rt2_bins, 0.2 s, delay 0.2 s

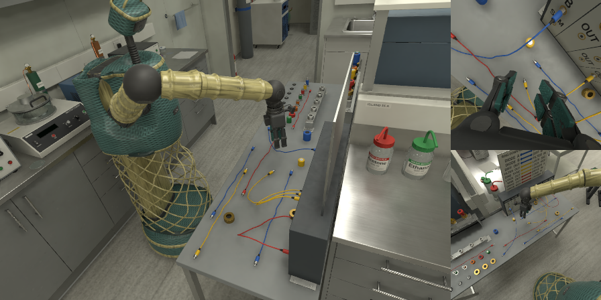R 775 -191 173, 8 3 -100, 37 -93 0, 46. Camera 915 -1163 875, -30 74 -60, 95 28 -12

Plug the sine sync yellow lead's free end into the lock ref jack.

0 121 120 116 127 129 147 149
